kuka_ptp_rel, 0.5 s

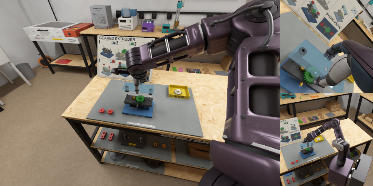R joints 135 39 -135 116 77 -71 105, 505 -195 165, 0 0 -100, 84 -55 0, 53, tips 13 6 105, 19 71 105, 6 71 106, -8 34 50, -18 34 45. Torso joints 604. Base. Head -24 42. Camera 128 -36 493, 68 -30 -67, -40 -92 0

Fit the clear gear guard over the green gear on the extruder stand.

PTP_REL {A1 -0.83, A2 -0.06, A3 -0.19, A4 0.37, A5 -1.01, A6 0.25, A7 1.01}
GRIP(38.0)
SET_thumb({thumb_x -1.0, thumb_y 0.0, thumb_z 0.0})
SET_index({index_x 1.3, index_y 0.7, index_z 0.0})
SET_middle({middle_x -1.0, middle_y -1.1, middle_z -0.6})
